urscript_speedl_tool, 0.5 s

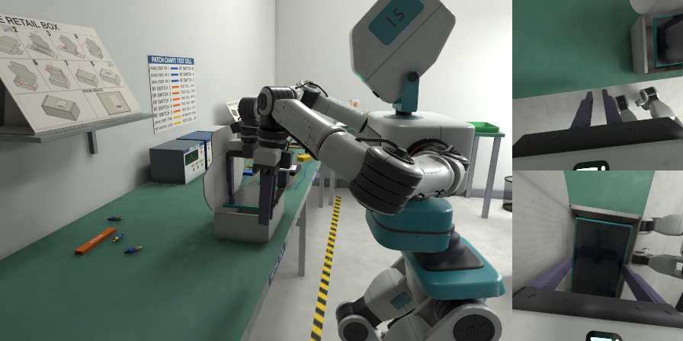R -16 362 1049, 0 100 0, 97 0 -26, 120. L 19 319 770, -8 100 3, 26 -1 97, 23. Base. Camera 461, 0 26 96, 100 1 0

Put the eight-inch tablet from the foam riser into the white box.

speedl(in_tool([-0.001, 0.000, 0.031, 0.00, 0.00, 0.00]), a=5) # right
rq_move(37) # right
speedl(in_tool([0.000, 0.000, 0.000, 0.00, 0.00, 0.00]), a=5) # left
rq_move(208) # left
set_base([0.000, 0.000, 0.000])
